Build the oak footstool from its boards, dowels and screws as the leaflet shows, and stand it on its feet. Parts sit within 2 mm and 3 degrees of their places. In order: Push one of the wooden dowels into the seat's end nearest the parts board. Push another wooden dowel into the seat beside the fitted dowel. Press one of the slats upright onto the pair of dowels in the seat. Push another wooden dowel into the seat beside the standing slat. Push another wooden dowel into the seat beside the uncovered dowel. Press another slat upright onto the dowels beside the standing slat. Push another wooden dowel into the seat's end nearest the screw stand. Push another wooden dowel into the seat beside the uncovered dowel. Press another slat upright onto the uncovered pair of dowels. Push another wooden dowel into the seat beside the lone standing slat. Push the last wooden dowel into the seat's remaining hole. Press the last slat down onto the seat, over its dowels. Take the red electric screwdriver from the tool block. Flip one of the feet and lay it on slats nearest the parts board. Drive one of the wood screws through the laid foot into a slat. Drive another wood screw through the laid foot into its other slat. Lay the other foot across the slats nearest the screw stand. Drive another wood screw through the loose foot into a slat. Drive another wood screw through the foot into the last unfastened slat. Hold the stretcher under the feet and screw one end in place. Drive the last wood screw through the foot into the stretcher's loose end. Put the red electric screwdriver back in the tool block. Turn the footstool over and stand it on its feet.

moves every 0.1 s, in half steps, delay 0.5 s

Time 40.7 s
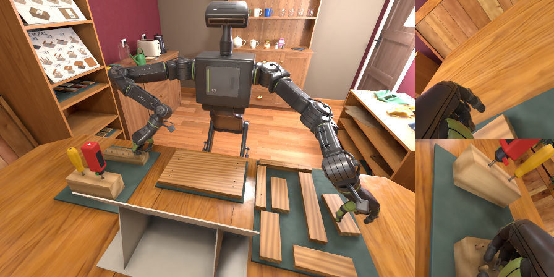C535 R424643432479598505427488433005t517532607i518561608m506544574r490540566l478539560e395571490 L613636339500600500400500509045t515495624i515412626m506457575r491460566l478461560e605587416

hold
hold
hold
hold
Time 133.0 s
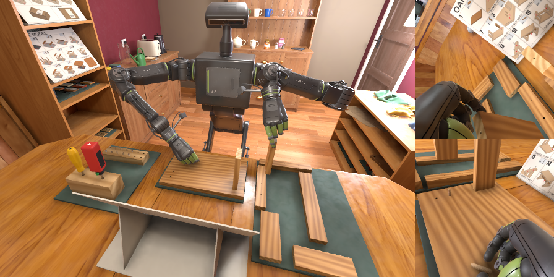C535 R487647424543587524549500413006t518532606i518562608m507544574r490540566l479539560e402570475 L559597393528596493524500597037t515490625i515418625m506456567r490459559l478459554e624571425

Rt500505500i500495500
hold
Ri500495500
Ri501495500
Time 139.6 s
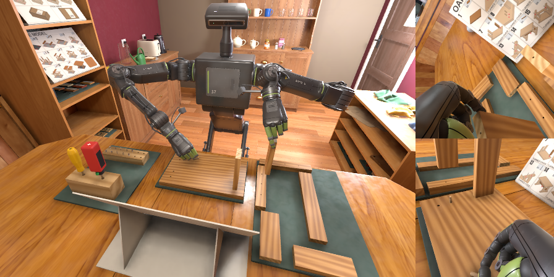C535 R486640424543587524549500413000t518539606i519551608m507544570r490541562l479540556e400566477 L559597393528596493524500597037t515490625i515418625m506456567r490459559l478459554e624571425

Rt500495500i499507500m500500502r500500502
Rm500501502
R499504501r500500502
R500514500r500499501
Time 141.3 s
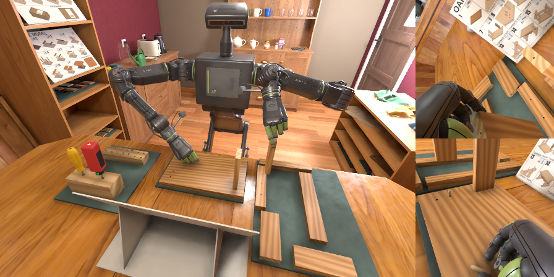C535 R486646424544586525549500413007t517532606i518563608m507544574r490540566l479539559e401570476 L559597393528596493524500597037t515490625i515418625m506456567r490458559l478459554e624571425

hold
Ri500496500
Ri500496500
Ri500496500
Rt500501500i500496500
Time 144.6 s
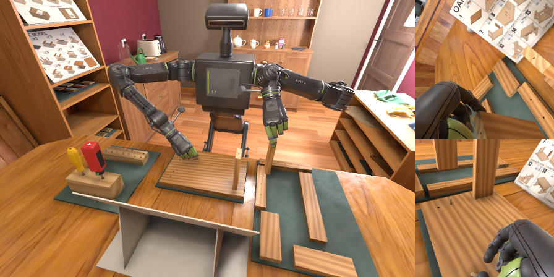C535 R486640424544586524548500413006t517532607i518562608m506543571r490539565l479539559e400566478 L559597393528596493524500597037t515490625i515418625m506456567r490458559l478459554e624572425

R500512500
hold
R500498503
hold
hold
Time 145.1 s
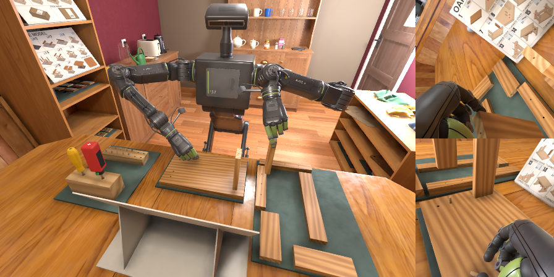C535 R486642424544587524549500413006t517531607i518562608m506543573r490540566l479539560e400567477 L559597393528596493524500597037t515490625i515418625m506456567r490459559l478459554e624572425

R499506501500504500500
R497512503499508499500e497504503
R499514504499508499500e496514504
R500516506e497518503
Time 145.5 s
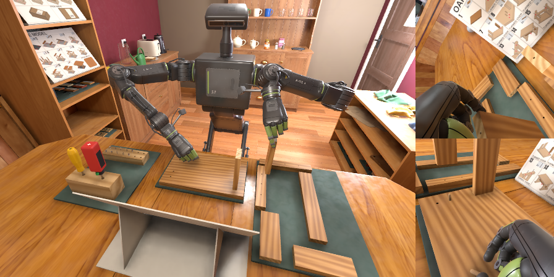C535 R486643424543587524549500413006t517531607i518562608m506543574r490540566l479539560e401567477 L559597393528596493524500597037t515490625i515418625m506456567r490458559l478459554e624572425

R500518503500502500500e501516499
R500516503e500518500 Le499506499
Re500510500
hold
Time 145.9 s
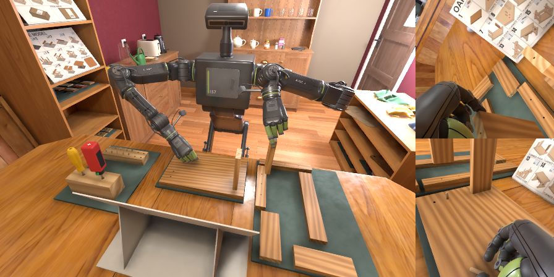C535 R486645424545587522545500411006t517531607i518562608m506543574r490540566l479539560e400568477 L559597393528596493524500597037t515490625i515418625m506456567r490459559l478459554e624571425

hold
R500500500
R500500500
hold
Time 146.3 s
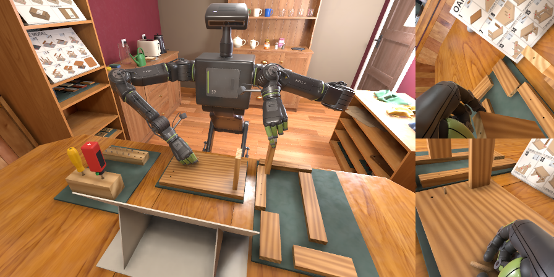C535 R486648425545587522544500410006t517531607i518562608m506543574r490540566l479539560e400571477 L559597393528596493524500597037t515490625i515418625m506456567r490459559l478459554e624572425

hold
R500502503
Re500514503
R500504503
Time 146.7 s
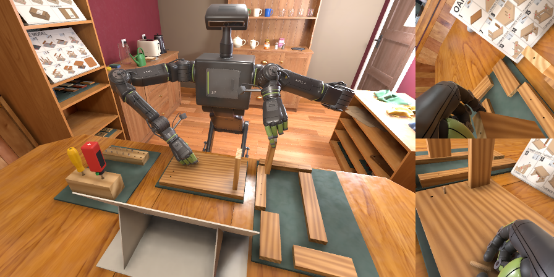C535 R486648424545587522544500410006t518531607i518562608m506543574r490540566l479539560e400571477 L559597393528596493524500597037t515490625i515418625m506456567r490458559l478459554e624572425

hold
hold
Rt499500500
Rt499505500i500495500
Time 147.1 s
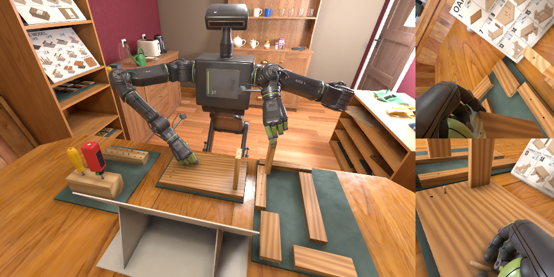C535 R486648424545587522544500410006t518531606i518562608m506543574r490540566l479539560e400572478 L559597393528596493524500597037t515490625i515418625m506456567r490459559l478459554e624572425

hold
Ri500495500
Ri501495500
Ri501495500
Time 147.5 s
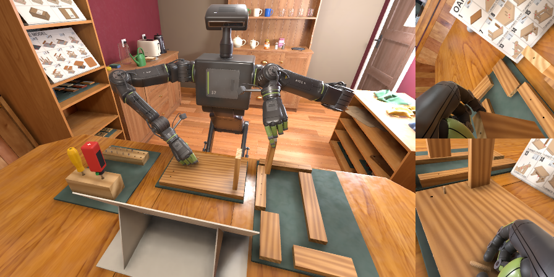C535 R486648424545587522544499410006t518531606i518562608m506543574r490540566l479539560e400573478 L559597393528596493524500597037t515490625i515418625m506456567r490459559l478459554e624572425

R500502503t500501500i501495500
Rt500499500i500499499
Rt500502499i500497498m500500498r500501498l500500498
Rm500500497r500500497l501500497
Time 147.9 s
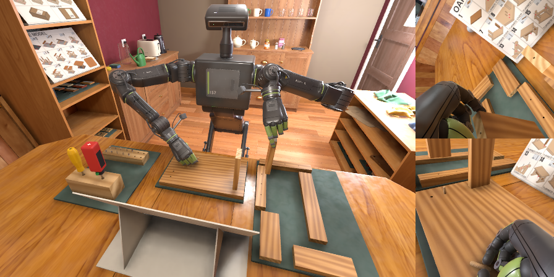C535 R486648424545587522544499410000t518536606i519557608m506543574r490540566l479539560e400573478 L559597393528596493524500597037t515490625i515418625m506456567r490459559l478459554e624572425

R500496503t500503499m500500497r500500497
R500490503m500500497r500500497l501501497
R501482501m500500497r500500497
R501476501t499501500i500498500m500500497r500500497l500500498
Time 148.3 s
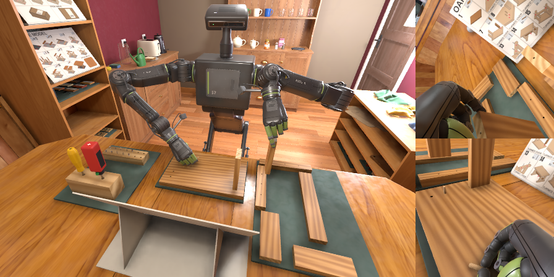C535 R486649424545587522544500410000t518536605i519553607m506543574r490540566l479539559e400573478 L559597393528596493524500597037t515490625i515418625m506456567r490459559l478459554e624572425

R500470503r500501498l500501499
R500470503t500502499
R500478503t500503499i500498499
hold
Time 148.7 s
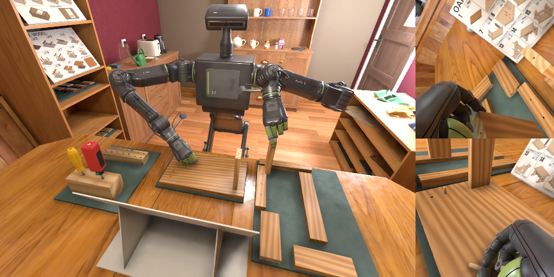C535 R486647424545587522544500410000t518537606i519553607m506543569r490540562l479540555e400572478 L559597393528596493524500597037t515490625i515418625m506456567r490459559l478459554e624572425

hold
hold
R501466501
R501432501e495470514
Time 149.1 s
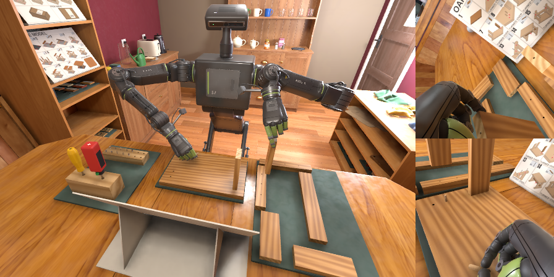C535 R486641424545587522544500410000t517537606i519553608m507543568r490541560l479541554e399570480 L559597393528596493524500597037t515490625i515418625m506456567r490458559l478459554e624572425

R499408501e494460521
R500398503e494458521
R502394504e495462520
R500392503e499462518 L500498500
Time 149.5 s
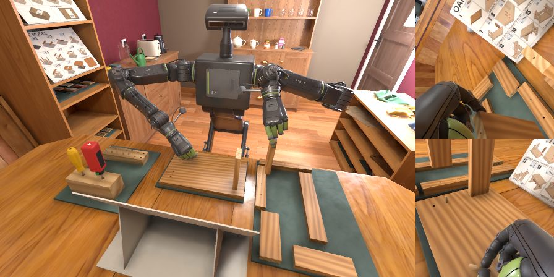C535 R486639425545586522544500410000t517537606i519553608m507543568r490541560l479541554e399569481 L559597393528596493524500597037t515490625i515418625m506456567r490459559l478459554e624572425

R497394503i501497498e502462518
R494396503497498503500t501503499i501496498
R477410504491496513500t501504498m500501499l500500499
R459434503485494522500i501496497m500501498r499501499
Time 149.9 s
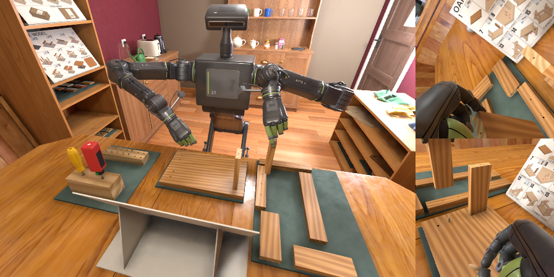C535 R486617424545587521543499410000t517537606i519553608m507543568r490541560l479541554e397560486 L559596393528596493524500597037t515490625i515418625m506456567r490458559l478459554e624572425

R449462502481492526500t500505498r499501498l500500499
R443486502480492528500m500500498l500500499
R442496503478492529500t500504498i500496498
R444498505478492529500t500502499i500497499m500500501
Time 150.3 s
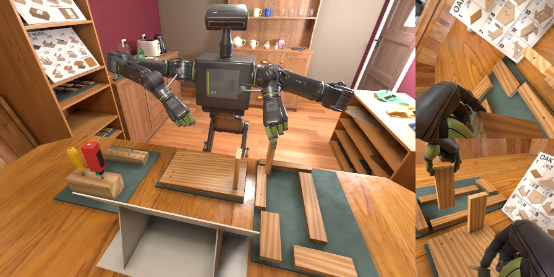C535 R483596425541589519544499410000t518537606i519552608m506544567r490541560l479541554e397552490 L559597393528596493524500597037t515490625i515418625m506456567r490458559l478459554e624572425

R445498503478492529500r500500501l501500501e494498533
R445498503480492530500m500500502r500500502
R445498503480494530500t500503499i500497498
R442500503477494530500
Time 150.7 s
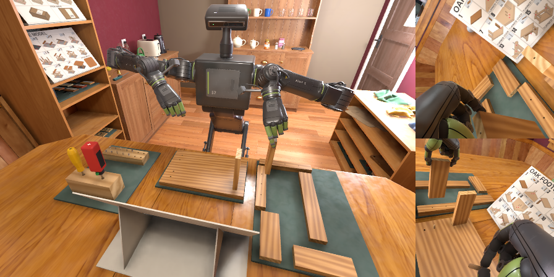C535 R470591424521597507550495414000t518537606i519553608m507544565r490542558l478541553e395551497 L559597393528596493524500597037t515490625i515418625m506456567r490459559l478459554e624572425

R444500505478492529500
R442500503478492529500
R445500503478492529500
R445500503478494529500
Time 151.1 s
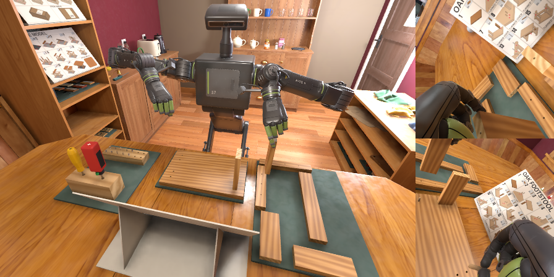C535 R457591424499600492556494417000t518537606i519553609m507544567r490542560l479541554e394552505 L559597393528596493524500597037t515490625i515418625m506456567r490459559l478459554e624572425

R444500505478494529500
R444500505478492529500
R445500503478492529500
R443502502478494529500
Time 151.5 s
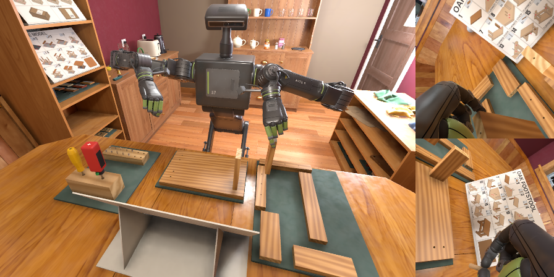C535 R443591424479594475562493422000t518537607i519553609m507544567r490542560l479541554e392557513 L559597393528596493524500597037t515490625i515418625m506456567r490459559l478459554e624572425

R442506503478494529500
R448512503480494528500
R455534501484494523500
R466556501486496517500
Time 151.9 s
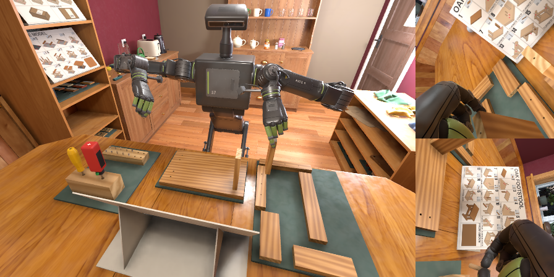C535 R430591424461582459568495427000t518537607i519553609m507544567r490542560l479541554e391564523 L559597393528596493524500597037t515490625i515418625m506456567r490459559l478459554e624572425

R482566502493498510500
R496566502496498504500
R501566501
R501564501
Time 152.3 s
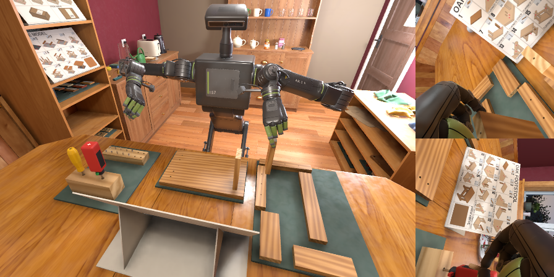C535 R417595423448566446572499431000t518537607i519553609m507544567r490542560l479541554e393571533 L559597393528596493524500597037t515490625i515418625m506456567r490459559l478459554e624572425

R501564501
R501564501
R501564501501502499500
R501562501
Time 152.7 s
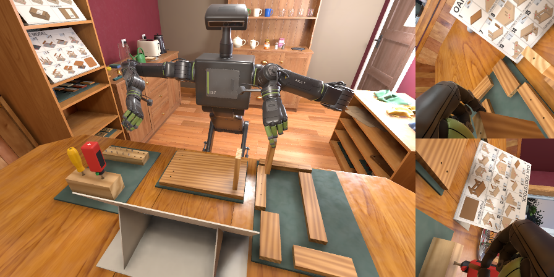C535 R415610424446561442573500432000t518537607i519553609m507544567r490542560l479541554e394574536 L559597393528596493524500597037t515490625i515418625m506456567r490458559l478459554e624572425

R500560500
R500552500
R501530501
hold
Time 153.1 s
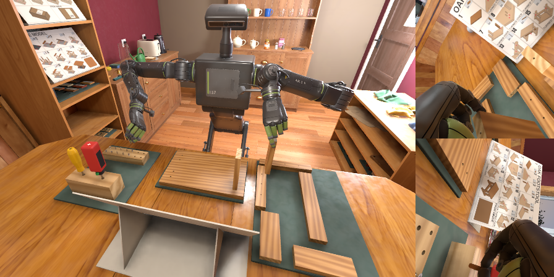C535 R415625424446562443573500431000t518537607i519553609m507544567r490542560l479541554e393573534 L559597393528596493524500597037t515490625i515418625m506456567r490458559l478459554e624572425

hold
hold
hold
R500508503
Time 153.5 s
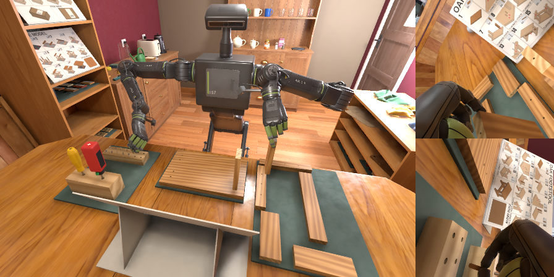C535 R415635424446562443573500431000t518537607i519553609m507544567r490542560l479541554e392573529 L558597393528596493524500597037t515490625i515418625m506456567r490458559l478459554e624572425

R500518506499500501500i501496498m500500501
R502518504
R503512503t501504498m500500499r500500499
R503506503
R501500501t500504498
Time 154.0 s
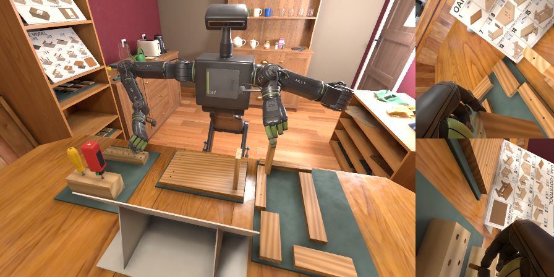C535 R415636424446562443573500431000t518537607i519553609m507544567r490542560l479541554e392573529 L559597393528596493524500597037t515490625i515418625m506456567r490459559l478459554e624572425

hold
Lt501494500
hold
hold
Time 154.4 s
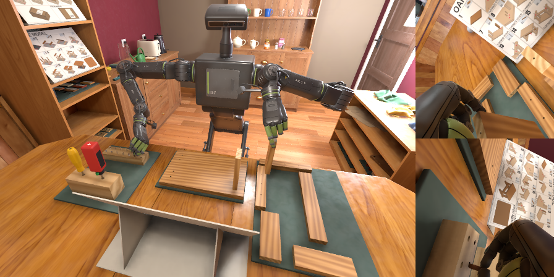C535 R415640424446561443573500431000t518537607i519552609m507544567r490542559l479541554e392573528 L559597393528596493524500597037t515490625i515418625m506456567r490458559l478459554e624572425

R501502501
R501506501t500503498i500497498
R502508504m500500501
R502506504r500500501
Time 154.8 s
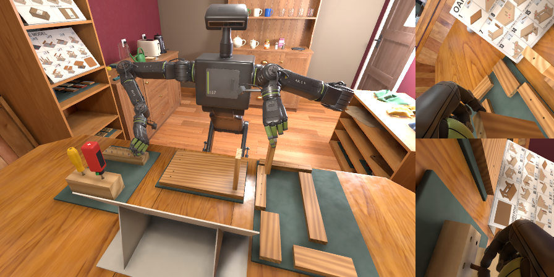C535 R415640424446561443573500431000t518537607i519552609m507544566r490542559l479541554e392573527 L559597393528596493524500597037t516490625i515418625m506456567r490458559l478459554e624572425

R501502501l500500501
Rm500500501
hold
hold
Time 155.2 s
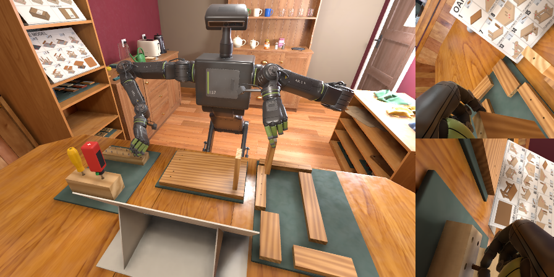C535 R415641424446561442573500431000t517537606i519552609m507544566r490542559l479541554e392573527 L559597393528596493524500597037t516490625i515418625m506456567r490459559l478459554e624572425

R501498501
Rt500501499i500499499
Rt500499500i500501500
Rt500497500i500503500
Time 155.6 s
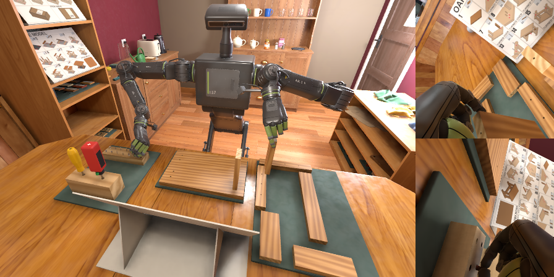C535 R415642424446561443573500431000t517537606i519553609m507544567r490542560l478541555e392573526 L559597393528596493524500597037t516490625i515418625m506456567r490459559l478459554e624572425

Rt500494501i499505500
Rt500495500i499509500m500500502r500500502l500500501 Lt499494500i501506500
Rt500498500i499506500r500498503l500500502
Rm500501503r500498503
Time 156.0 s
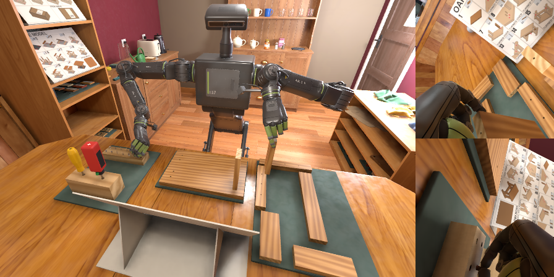C535 R415642425446561443573500431000t517537606i519553608m507544568r490542560l478541555e392573526 L559597393528596493524500597037t516490625i515418625m506456567r490459559l478459554e624572425

Ri500501499m500500504r500499503l500500502
R501492501m500500502
R501484501m499500502r500500502
R501478501m499500502l501499501
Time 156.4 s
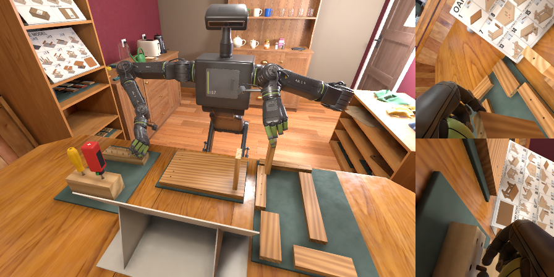C535 R415642425446561443573500431005t517532606i518560608m507544569r490542561l478541555e392573526 L559597393528596493524500597037t516490625i515418626m506456567r490458559l478459554e624572425

R501480501
R501486501
Rl500499501
hold
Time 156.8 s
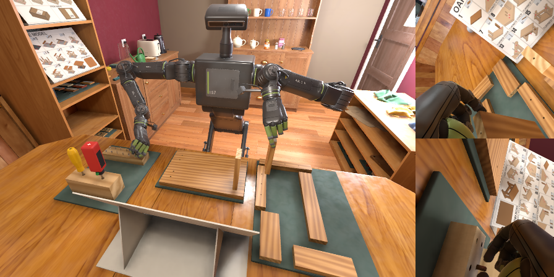C535 R415641425446561443573500431006t517532606i518562608m507544572r490540565l478541558e392573527 L559597393528596493524500597037t515490625i515418626m506456567r490459559l478459554e624572425

hold
hold
hold
R501496501500510494500
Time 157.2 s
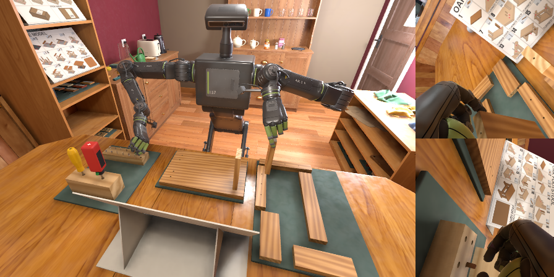C535 R415638425446561443573500431006t517532606i518562608m506544574r490540566l479540559e392573529 L559597393528596493524500597037t515490625i515418626m506456567r490459559l478459554e624572425

R501496501498520487500
R501494501497528486500
R501494501498532484500
R501494501498532482500
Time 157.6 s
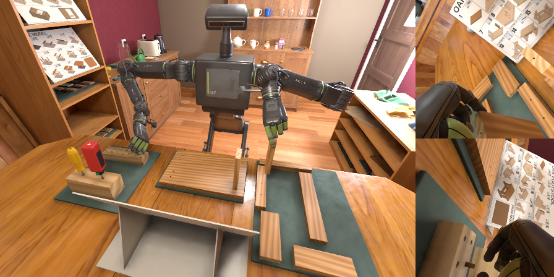C535 R415638425446561443573500431006t517532606i518562608m506544574r490540566l478539559e392573529 L559597393528596493524500597037t515490625i515418626m506456567r490459559l478459554e624572425

R503494500498532482500
R501492501497534483500
R501492501498534484500
R501494501499532483500
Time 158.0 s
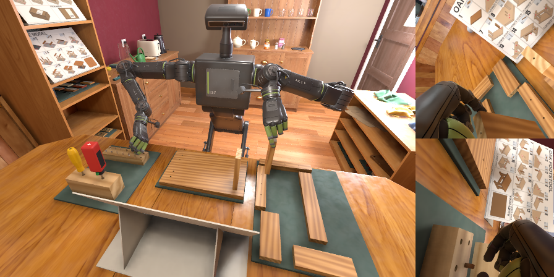C535 R415637425443565451560493421006t517532606i518562608m506544574r490540566l478539559e391573525 L559597393528596493524500597037t515490625i515418626m506456567r490458559l478459554e624572425

R501494501498532482500 Lt501494499
R500494503497532483500
R500492503498532484500
R501492501499534483500
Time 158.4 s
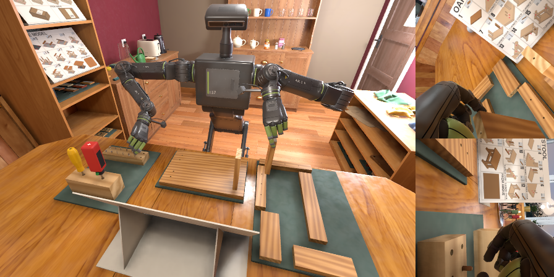C535 R415636425441572464537484408006t517532606i518562608m506544574r490540566l478539559e391573519 L559597393528596493524500597037t515490625i515418626m506456567r490458559l478459554e624572425

R500494500498534482500
R499494501497532483500
R499492501498532484500
R499492501498532484500
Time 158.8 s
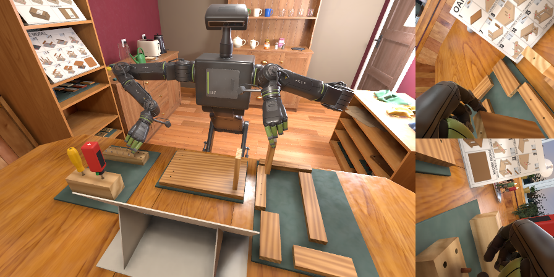C535 R415636426444579476512479403006t517532606i518562608m506544574r490540566l478539559e391573513 L559597393528596493524500597037t516489624i515418626m506456567r490459559l478459554e624572425

R499492501498532482500
R499492501498532482500
R500494503498532484500
R499494504498532484500
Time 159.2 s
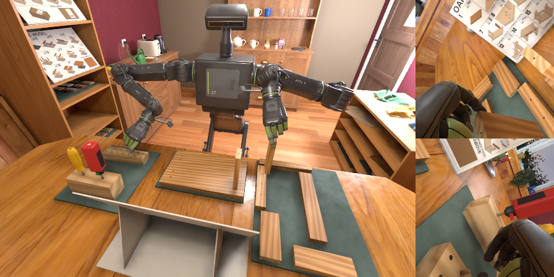C535 R415635426451586488484477404006t517532606i518562608m506544574r490540566l478539559e391572507 L559597393528596493524500597037t516489624i515418626m506456567r490459559l478459554e624572425

R497494503497534483500
R497494503498534482500
R497496503499530483500
R500514503498524487500
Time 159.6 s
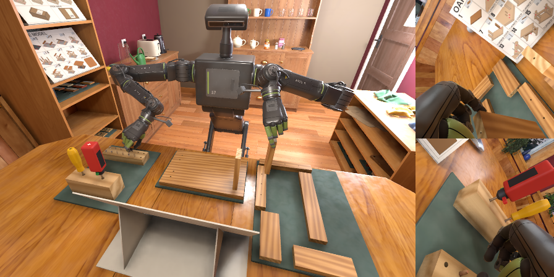C535 R415634427461592497458480411006t517532606i518562608m506544574r490540566l478539559e392572502 L559597393528596493524500597037t516489624i515418626m506456567r490459559l478459554e624572425

R500532503498516493500
R500526503500508497500
hold
hold
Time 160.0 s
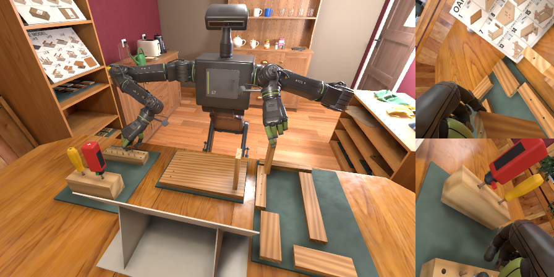C535 R415633427474597503435485425006t517532606i518562608m506544574r490540566l478539559e392572499 L559597393528596493524500597037t516489624i515418626m506456567r490459559l478459554e624572425

hold
hold
R500498500
hold
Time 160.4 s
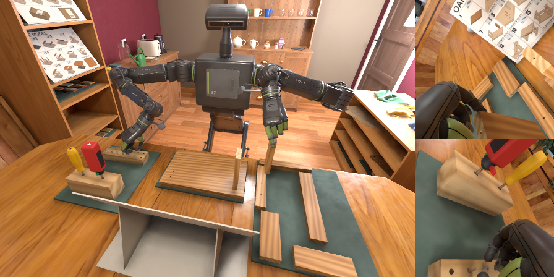C535 R415638428479598505427488433006t517532606i518562608m506544574r490540566l478539559e393574498 L559597393528596493524500597037t516489624i515418626m506456567r490458559l478459554e624572425

R501502501
R500512500
R501520499
R501524499499502499500
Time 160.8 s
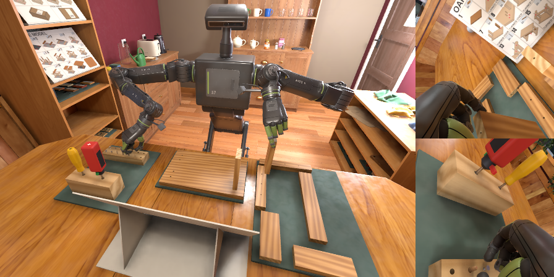C535 R415638428479598505427488433006t517532606i518562608m506544574r490540566l478539559e393574497 L559597393528596493524500597037t516489624i515418626m506456567r490458559l478459554e624572425

R501518499
R500508500
hold
hold
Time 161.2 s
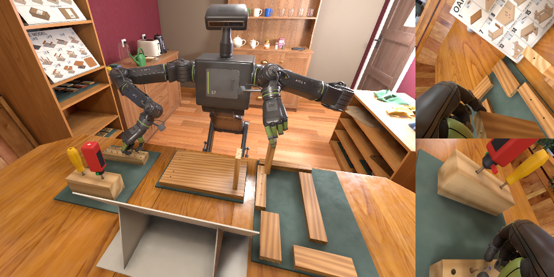C535 R415640427479598505427488433006t517532606i518562608m506544574r490540566l478539559e393575497 L559597393528596493524500597037t516489624i515418626m506456567r490459559l478459554e624572425

hold
Rt500503500i500497500
Rt500505500i500495500
hold
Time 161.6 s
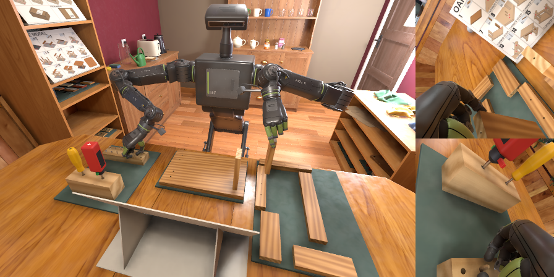C535 R415644427480598505426488433006t517532606i518562608m506544574r490540566l478539559e393576496 L559597393528596493524500597037t516489624i515418626m506456567r490458559l478459554e624572425

Ri501495500
Ri501495500
Rt500501500i501495500
Rt500497500i500499500
